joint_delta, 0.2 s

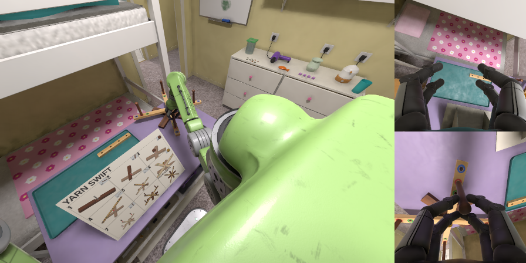R joints 28 5 72 38 57 -131 -51, 563 -408 167, 23 6 -97, 26 96 12, 10, tips 18 -8 146, 18 19 148, -18 5 146, -18 -7 146. L joints -1 49 70 16 44 -125 149, 722 191 481, 57 0 -82, 20 -97 14, 65, tips 18 40 146, 18 -41 146, -18 -41 147, -18 41 146. Torso joints 666. Base. Head -50 52. Camera 82 -59 745, 39 -47 -79, -77 -64 0

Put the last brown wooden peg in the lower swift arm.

R499500498501498502499490t500507497i500491497m500492497r500508497 L500500500500500500500501t500500500i500500500m500500500r500500500 B500500500
